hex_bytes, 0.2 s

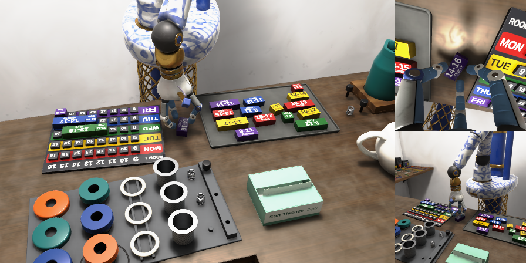R -45 669 805, 8 100 -1, -99 8 12, 38, tips 0 -35 146, 20 11 147, -19 11 146. Base. Camera 706, 1 66 75, 100 -1 0

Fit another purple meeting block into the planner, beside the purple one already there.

7FE808870800800800BB7800800800800800800800800800800800800
